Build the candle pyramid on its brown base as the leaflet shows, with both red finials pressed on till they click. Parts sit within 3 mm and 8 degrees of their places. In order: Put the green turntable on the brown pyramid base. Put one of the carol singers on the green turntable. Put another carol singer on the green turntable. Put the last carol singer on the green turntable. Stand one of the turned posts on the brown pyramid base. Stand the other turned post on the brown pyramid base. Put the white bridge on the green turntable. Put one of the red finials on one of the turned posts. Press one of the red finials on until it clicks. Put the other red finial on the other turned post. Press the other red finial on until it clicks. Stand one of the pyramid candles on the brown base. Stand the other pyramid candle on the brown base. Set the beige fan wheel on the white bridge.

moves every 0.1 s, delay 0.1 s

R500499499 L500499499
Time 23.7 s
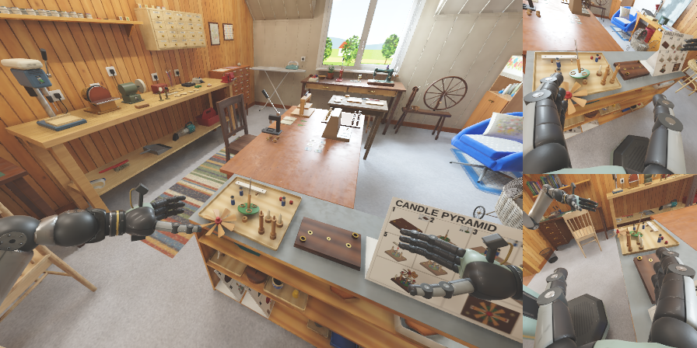C536 R584605308413526542546514587126t500425645i523574647m500574647r477574647e635584200 L442606344577539550560481422126t500576645i523426647m500426647r477426647e370609244 E510536

R500498499 L500498499
R499493499e500494500 L499493499e500494500
R499487499e500487500 L499487499e500487500
R500482499e500481500 L499482499e500482500
R500478499e500480500 L500478499e500480501
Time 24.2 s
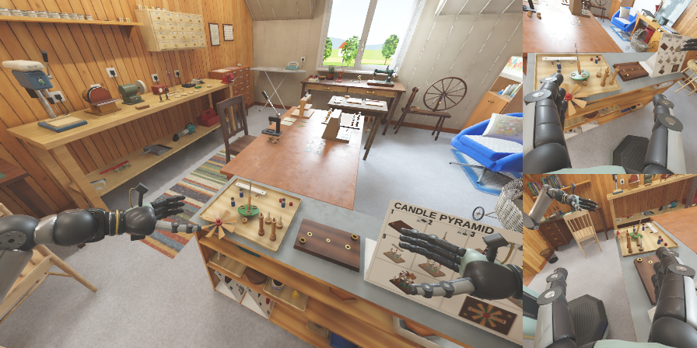C536 R584604308413526542546515587126t500425645i523574647m500574647r477574647e635585200 L442605344577539550560481422126t500576645i523426647m500426647r477426647e370609244 E510536

R500473499e500479501 L500473499e499477503
R499474499e500478500 L500474499e498477502
R499479499e500479500 L500479499e499479500
R500480499e500480500 L499481499e500480500
R500479499e500480500 L499479499e500480500
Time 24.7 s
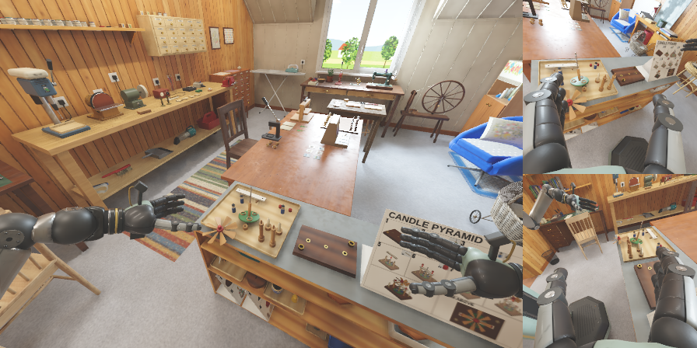C536 R584603308413526542546515587126t500425645i523574647m500574647r477574647e635585200 L442604344577539550560481422126t500576645i523426647m500426647r477426647e370609244 E510536

R500480499e500480500 L500480499e500480500
R500480499e500480500 L500480499e500480500
R500479499e500480500 L499479499e500480500
R499479499e500479500 L499478499e500480500
R499480498e500479500 L500480499e500480500
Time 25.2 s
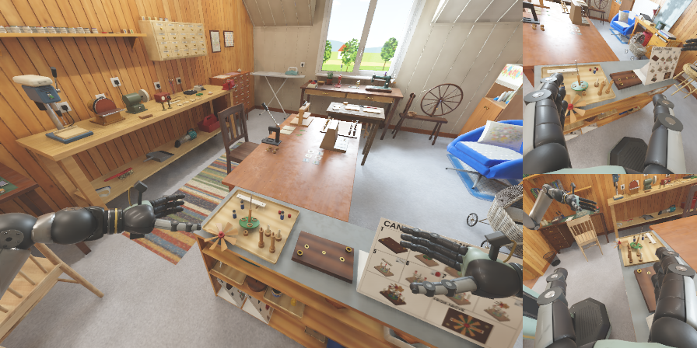C536 R584603308413526542547515587126t500425645i523574647m500574647r477574647e635585200 L442604344577539550560481422126t500576645i523426647m500426647r477426647e370609244 E510536

R500479498e500479500 L500479499e500480500
R500478499e500479501 L500479499e500480500
R499478499e500479501 L500479499e500479500
R499479499e500478500 L499479499e500479500
R500480499e500478500 L499480498e500480499
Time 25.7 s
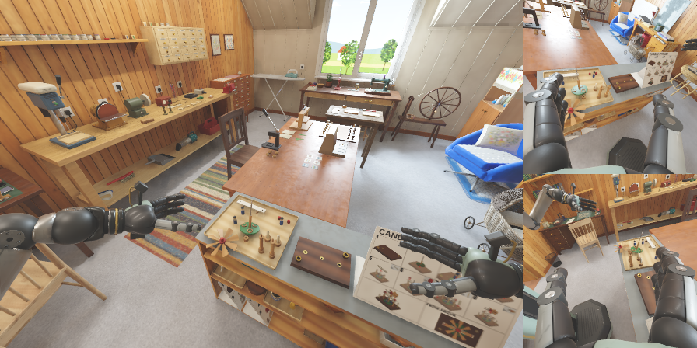C536 R584603308413526542546515587126t500425645i523574647m500574647r477574647e635586200 L442604344577539550560481422126t500576645i523426647m500426647r477426647e370609244 E510536

R500485499e500479500 L499484498e501482498
R500491499e500486500 L500491499e502488498
hold
R499499499
hold
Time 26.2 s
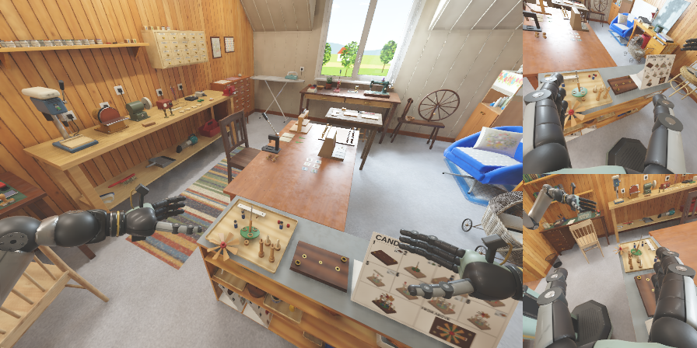C536 R584605308413526542547515587126t500425645i523574647m500574647r477574647e635584200 L442606344577539550560481422126t500576645i523426647m500426647r477426647e370609243 E510536

hold
hold
B500501498
B502503491
B506507479
B510512466
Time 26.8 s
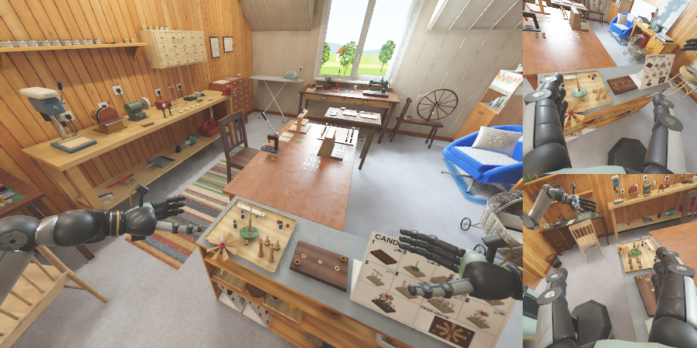C536 R584605308413526542546514587126t500425645i523574647m500574647r477574647e635584200 L442606344577539550560481422126t500576645i523426647m500426647r477426647e370609244 E510536

B513517454
B516520445
B518522437
R499499499 B520524431
B521526427
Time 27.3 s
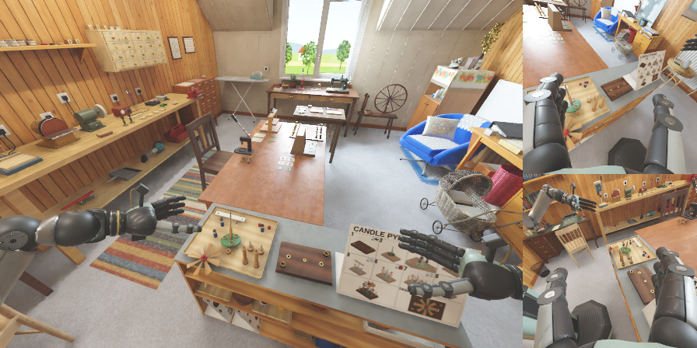C536 R584605308413526542546515587126t500425645i523574647m500574647r477574647e636584200 L443606344577539550560481422126t500576645i523426647m500426647r477426647e370609244 E510536

B522527424
B522526425
B521524428
B519523432
B517521439
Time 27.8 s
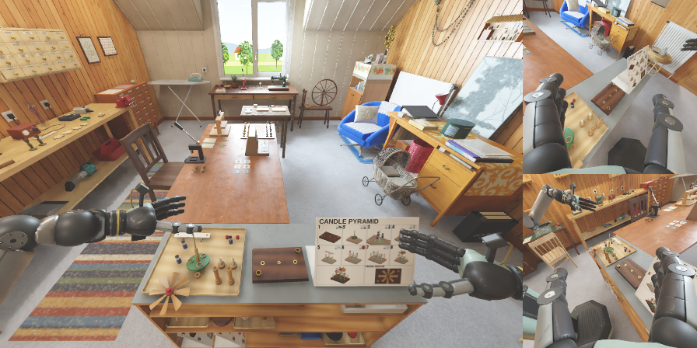C536 R584605308413527542547515587126t500425645i523574647m500574647r477574647e634584197 L443606344577539550560481422126t500576645i523426647m500426647r477426647e370609247 E510536

B516519446
B512515457
B508511468
B505507481
hold
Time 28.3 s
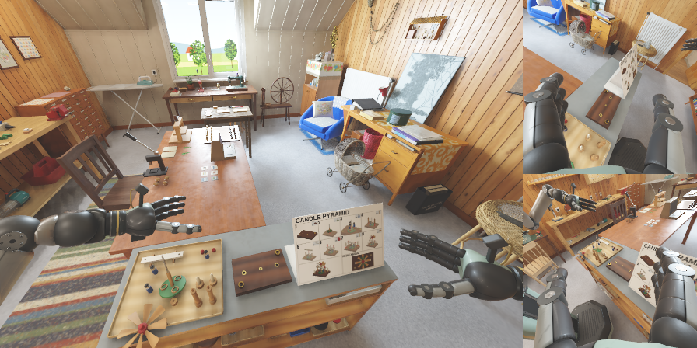C536 R584605308413527542547515587126t500425645i523574647m500574647r477574647e636584199 L443606343577539550560481422126t500576645i523426647m500426647r477426647e371609243 E510536

hold
hold
L500499499
hold
hold
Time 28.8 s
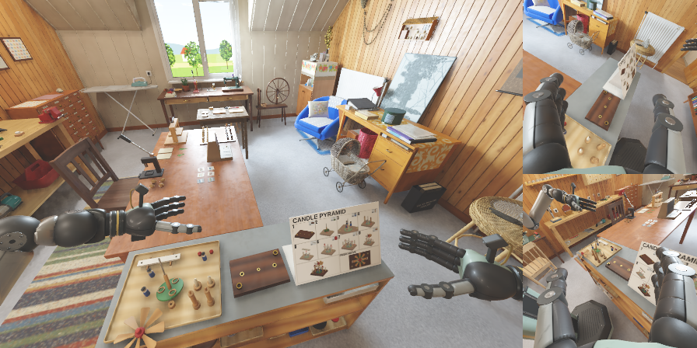C536 R584605308413526542546515587126t500425645i523574647m500574647r477574647e635584200 L442606344577539550560481422126t500576645i523426647m500426647r477426647e370609244 E510536

hold
hold
hold
E506510
E520534
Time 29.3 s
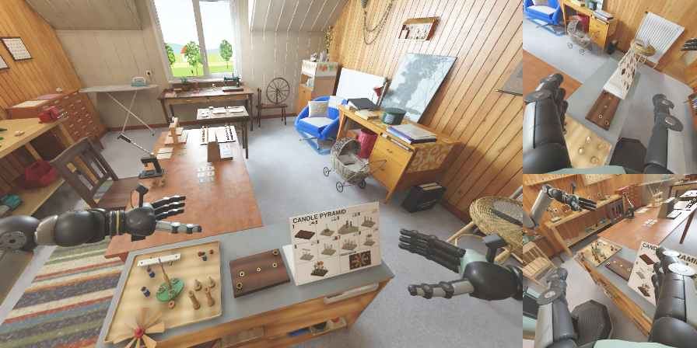C536 R584605308413526542546515587126t500425645i523574647m500574647r477574647e635584200 L442606344577539550560481422126t500576645i523426647m500426647r477426647e370609244 E510536

E536560
E544574
E539565
hold
hold
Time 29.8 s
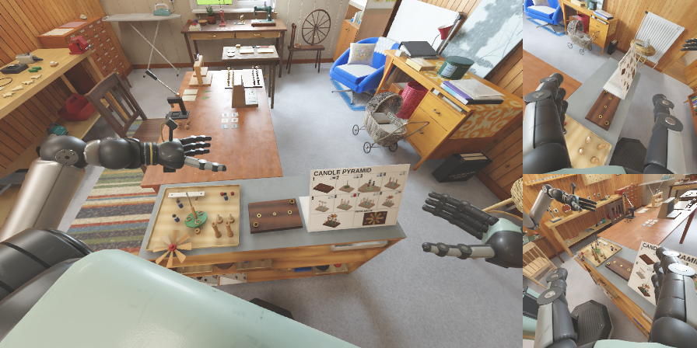C552 R596599296421526556560515578126t500425645i523574647m500574647r477574647e629579181 L462600354585539536546481413126t500576645i523426647m500426647r477426647e374603267 E520552

hold
hold
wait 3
Li500499500r500499500
Li500493497r500493497
Li500486493r500486493
